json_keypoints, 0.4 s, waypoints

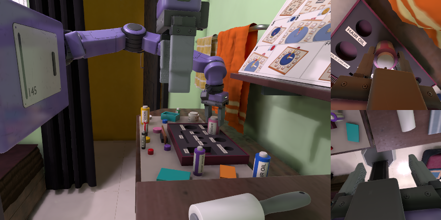R 390 -167 297, 0 0 -100, 0 -100 0, 94. L 646 269 90, 14 10 -98, 59 -81 0, 46. Base. Camera 331 -499 333, 14 96 -25, 99 -14 4
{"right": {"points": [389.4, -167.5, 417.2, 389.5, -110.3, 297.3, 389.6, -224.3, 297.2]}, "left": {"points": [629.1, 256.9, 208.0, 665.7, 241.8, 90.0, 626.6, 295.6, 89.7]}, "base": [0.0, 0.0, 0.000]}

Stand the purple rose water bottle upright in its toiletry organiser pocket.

{"right": {"points": [389.8, -167.4, 417.2, 389.8, -110.3, 297.3, 390.0, -224.3, 297.1]}, "left": {"points": [629.3, 257.1, 209.0, 670.3, 235.7, 91.0, 622.5, 301.7, 90.6]}}
